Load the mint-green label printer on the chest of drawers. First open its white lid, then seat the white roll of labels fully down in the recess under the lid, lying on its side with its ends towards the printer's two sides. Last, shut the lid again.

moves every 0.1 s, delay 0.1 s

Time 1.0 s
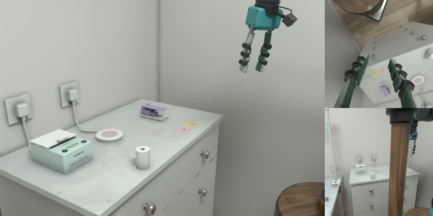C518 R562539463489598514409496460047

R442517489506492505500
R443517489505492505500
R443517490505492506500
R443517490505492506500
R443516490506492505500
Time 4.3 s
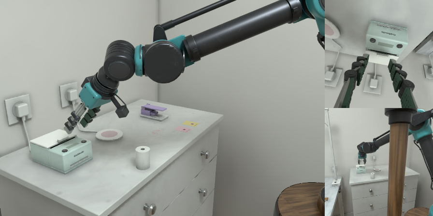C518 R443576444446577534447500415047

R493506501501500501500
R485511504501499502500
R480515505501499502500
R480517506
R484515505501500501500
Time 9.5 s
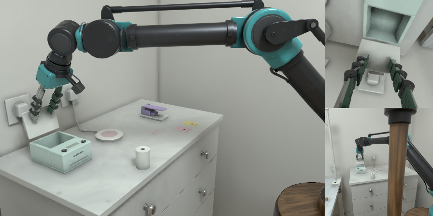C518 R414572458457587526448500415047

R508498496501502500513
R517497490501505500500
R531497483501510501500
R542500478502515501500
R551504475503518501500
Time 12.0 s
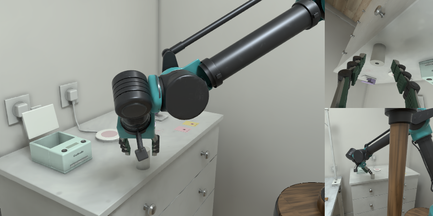C518 R488591431502578563400500503060

R502513515
R502509511
R501505507
hold
hold
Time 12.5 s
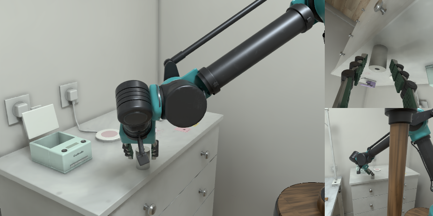C518 R488595436502578563400500503053

R501499500500500500480
R501499500
hold
hold
hold
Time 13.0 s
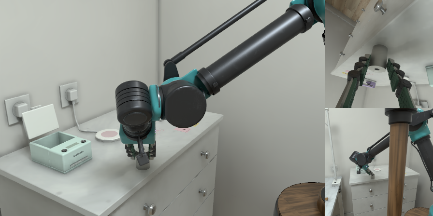C518 R488595436502578563400500503039

R501498499500500500492
hold
hold
hold
R501492500499500501500
R501483501497501501500
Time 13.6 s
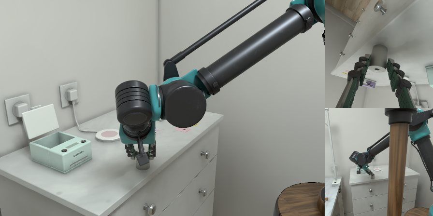C518 R488593435502578562400500504039

R500471501493502502500
R496463502490503503500
R486463504486505505500
R475468507482507506500
R461477510477508507500
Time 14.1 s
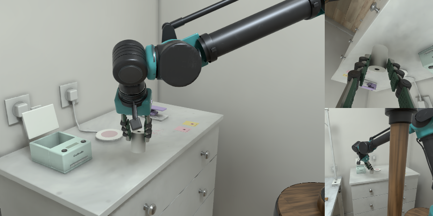C518 R480576438501592540401495514039

R451485512473509508500
R445490513471511509500
R443491513470511510500
R443492514470511510500
R444494515470511510500
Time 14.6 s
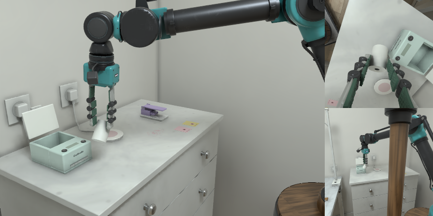C518 R454572444490599494406493534039

R446498516472510510500
R450502517474509509500
R456507519478508507500
R463511520482506506500
R473510516487504505500
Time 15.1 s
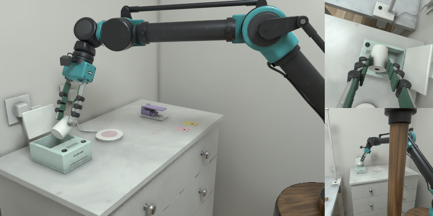C518 R427575455473585454414500551039

R483507511492503503500
R493503505
hold
R501499499
hold
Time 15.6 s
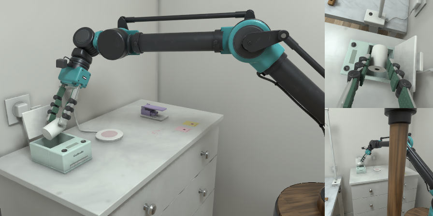C518 R424576457470582451415500552038

hold
hold
hold
R501498499
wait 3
R501501499
R501506500
R500513500
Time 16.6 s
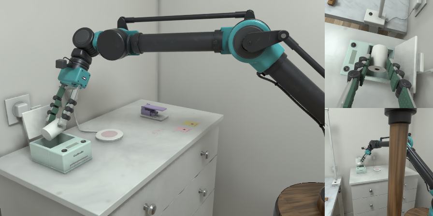C518 R424578457470582451415500552038

R499519501501500500500
R499521500
R499520500501500500500
R500517500
R501513500
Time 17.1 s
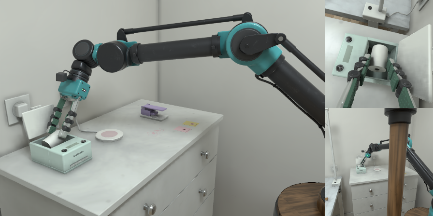C518 R423588457470583452415500552038

R501508500
R501504500
hold
hold
hold
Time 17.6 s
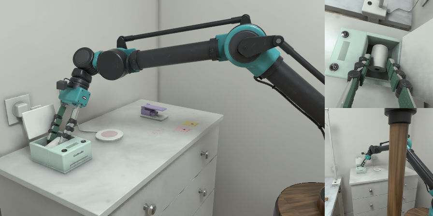C518 R423592457470583452415500552038

R501498500500500500510
R501498500500500500505
hold
hold
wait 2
R501496499
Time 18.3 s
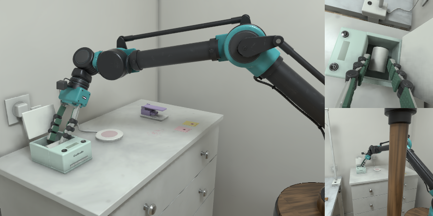C518 R423592457471583452415500552043

R501493499
R502486499
R502478499501500501500
R501474498503501501540
R500473495506501502540
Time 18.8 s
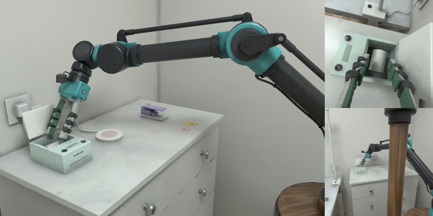C518 R423584457470583454415498553044

R501474492509501502540
R501476490511501503540
R500479489512501504540
R500480490513501504540
R501483491511501503537
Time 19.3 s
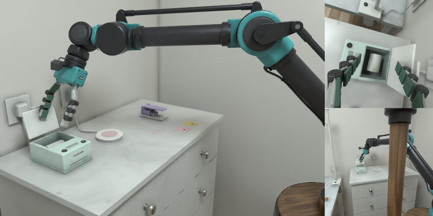C518 R423573452465589472416484552093

R501488494507501502500
R501493497504500501500
hold
R501498499
hold
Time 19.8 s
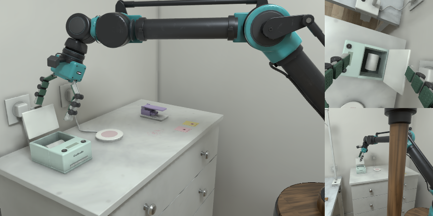C518 R423570451464591478417479551116

hold
R493499504
R484500509
R480503512
R483506510
R490512506500500500500
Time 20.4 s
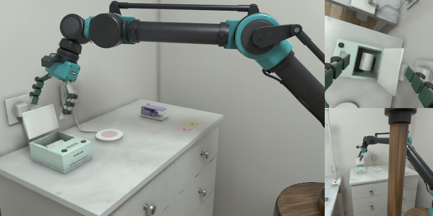C518 R415572455464591478417479551116

R498516501
R509510495
R518502490
R524497486
R526498485
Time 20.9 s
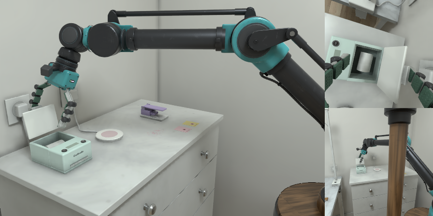C518 R419577453464591478417479551116

R526501485
R525505485
R524509486
R522513487
R519516489
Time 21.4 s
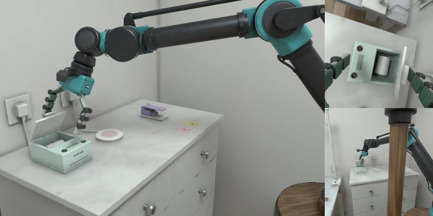C518 R432581444463590478417479551116

R516518491
R511518494
R507517496
R504515497
R503512498
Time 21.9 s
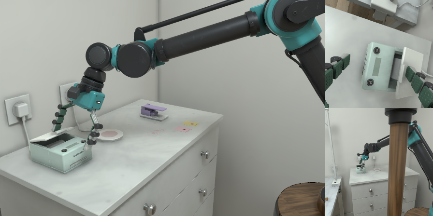C518 R437591441464591478417479551116

R502511499
R501510500
R501508500
hold
hold
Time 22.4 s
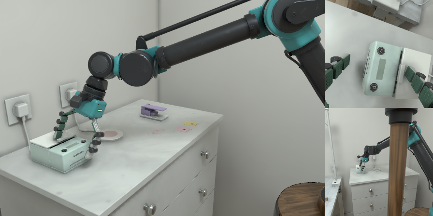C518 R437594441462590480417476551116

R502499499
R502491499
R504476498
R507462496
R511455494
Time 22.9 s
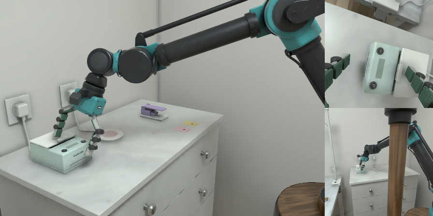C518 R438588441464591479417479551116

R512455493
R511465493
R508477495
R504488498
hold
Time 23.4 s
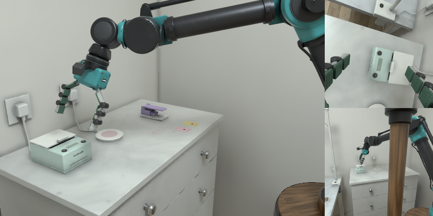C518 R443571438464591478417479551116

hold
hold
hold
hold
hold
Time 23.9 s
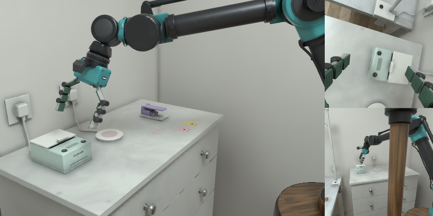C518 R443571438464591478417479551116

hold
hold
hold
hold
hold
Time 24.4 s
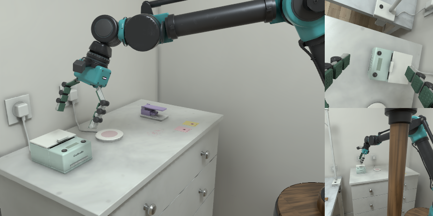C518 R443571438464591478417479551116

done
